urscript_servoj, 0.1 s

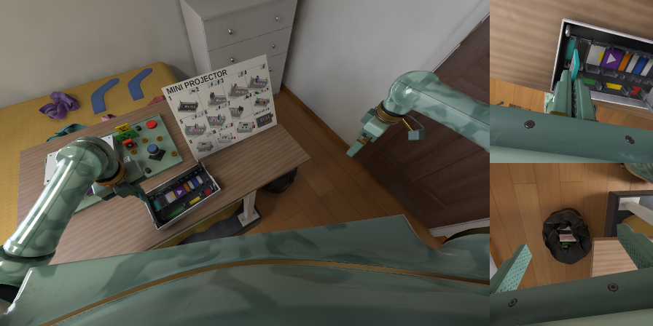R joints 36 69 -43 99 103 -102 20, 400 -441 980, 0 0 -100, -56 83 0, 110. L joints 9 39 -18 120 93 -137 -66, 336 290 938, 0 0 -100, 47 -88 0, 3. Torso joints 445. Base. Head -8 60. Camera 100 -9 1465, 49 -7 -87, -13 -99 0
servoj([0.6211, 1.2073, -0.7583, 1.7241, 1.7958, -1.7728, 0.3537]) # right
rq_move(0) # right
servoj([0.1535, 0.6785, -0.3216, 2.0973, 1.6229, -2.3954, -1.1582]) # left
rq_move(249) # left
set_torso([0.445])
set_base([0.000, 0.000, 0.0000])
set_head([-0.1330, 1.0520])

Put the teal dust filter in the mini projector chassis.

servoj([0.1243, 0.6504, -0.3066, 2.0700, 1.5519, -2.3549, -1.2251]) # left
rq_move(254) # left
set_base([0.000, 0.000, -0.0005])
